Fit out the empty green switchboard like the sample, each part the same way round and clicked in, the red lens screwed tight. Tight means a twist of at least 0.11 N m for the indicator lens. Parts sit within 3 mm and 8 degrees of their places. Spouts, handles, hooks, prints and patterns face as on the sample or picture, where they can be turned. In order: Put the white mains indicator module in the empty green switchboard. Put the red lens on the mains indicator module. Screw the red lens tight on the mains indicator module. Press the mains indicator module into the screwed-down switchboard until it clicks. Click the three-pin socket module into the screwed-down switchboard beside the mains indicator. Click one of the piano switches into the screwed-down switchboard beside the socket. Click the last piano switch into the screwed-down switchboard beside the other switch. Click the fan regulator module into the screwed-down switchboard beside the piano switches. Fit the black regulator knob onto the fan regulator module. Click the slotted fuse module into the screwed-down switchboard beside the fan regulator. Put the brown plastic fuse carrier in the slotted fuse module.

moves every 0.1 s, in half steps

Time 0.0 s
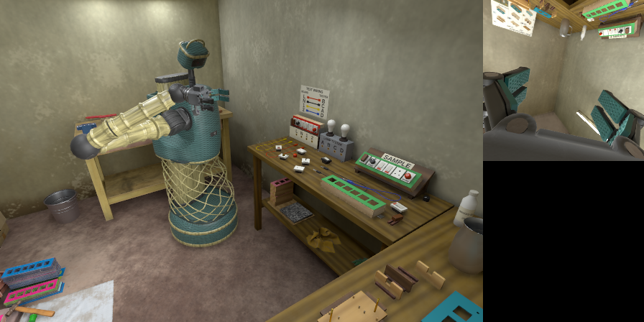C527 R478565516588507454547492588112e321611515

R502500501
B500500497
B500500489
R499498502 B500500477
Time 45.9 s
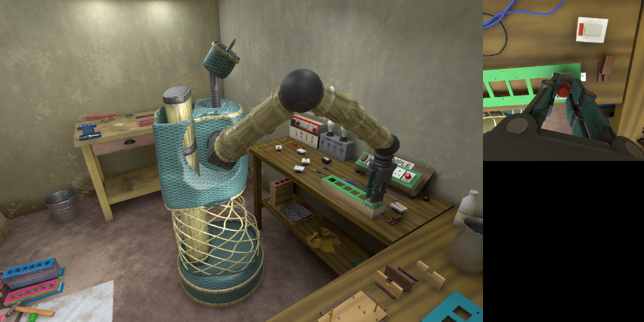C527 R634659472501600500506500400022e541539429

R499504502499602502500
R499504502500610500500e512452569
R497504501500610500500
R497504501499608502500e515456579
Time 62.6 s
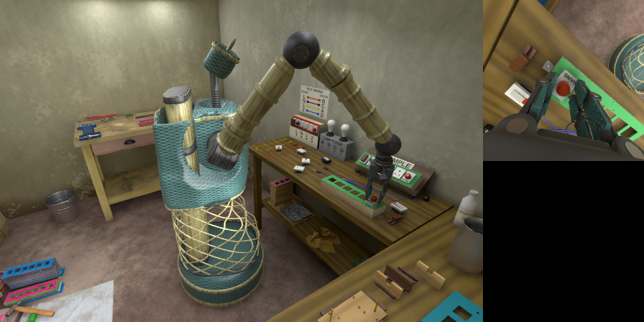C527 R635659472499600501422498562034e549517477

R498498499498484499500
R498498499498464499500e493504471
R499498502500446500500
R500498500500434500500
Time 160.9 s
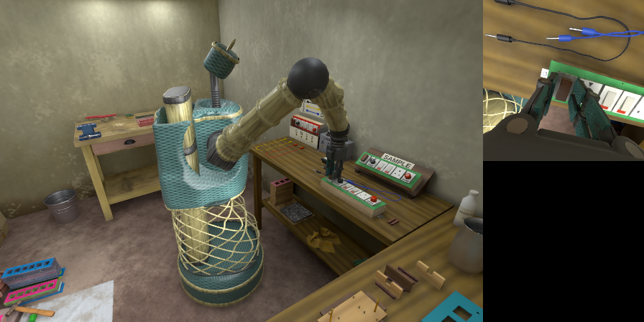C527 R608659521500600500548500412031e548534441

R500500500
R499494502
R499486502
R500470500e485496489
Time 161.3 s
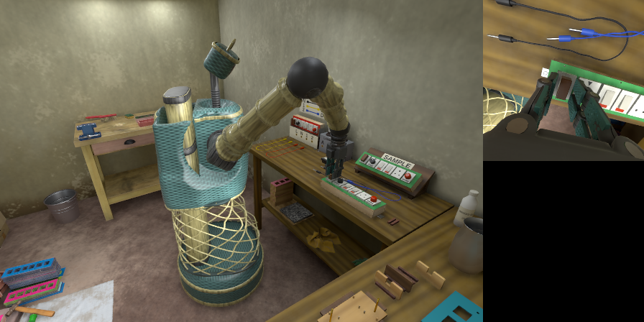C527 R608657521500600500548500412031e548534441

R500454500500500496500e472490484
R500440500501500487500e456478485
R501432503503500479500e442470486
R501428503503500470500e428464485
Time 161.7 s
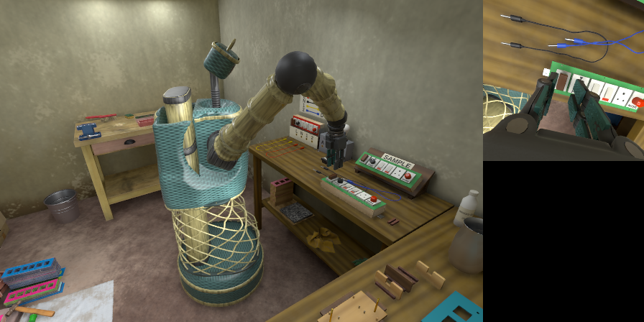C527 R608644522512599501548495412031e538530438

R503428499503500463500e419462485
R502434501504500463500e425470486
R502444501503500470500e442488477
R502466501502500480500e472506473
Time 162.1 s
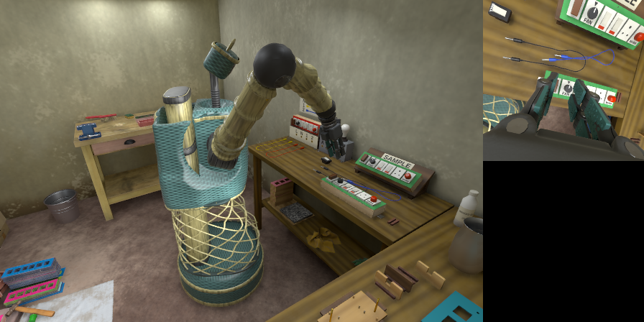C527 R608630522536593504545486412031e523524434

R503484499501500489500e492514477
R502496501500500496500e500510488
hold
R499498502
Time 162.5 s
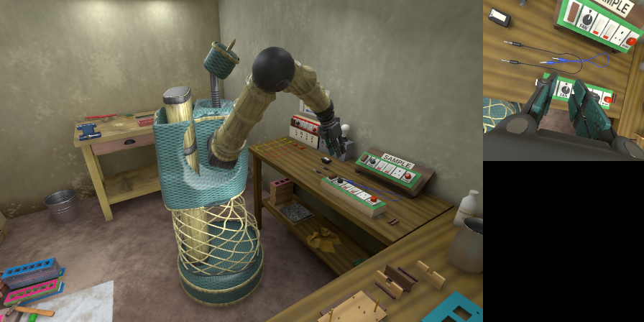C527 R608629522539592504545485412031e522526431

hold
hold
hold
hold
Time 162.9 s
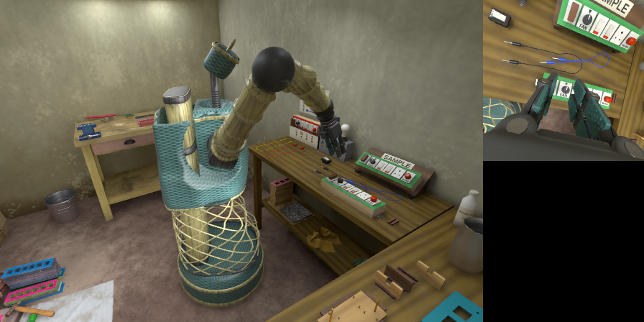C527 R608629522539592504545485412031e522526431

hold
hold
hold
hold
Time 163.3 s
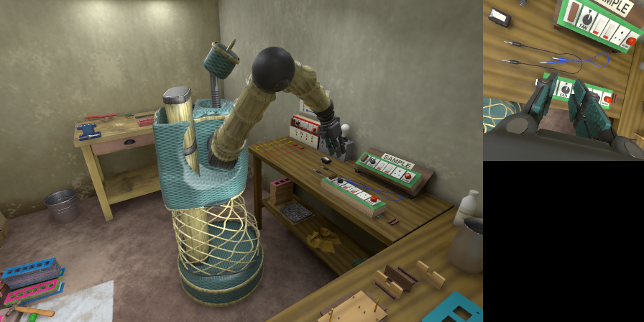C527 R608629522539592504545485412031e522526431

done
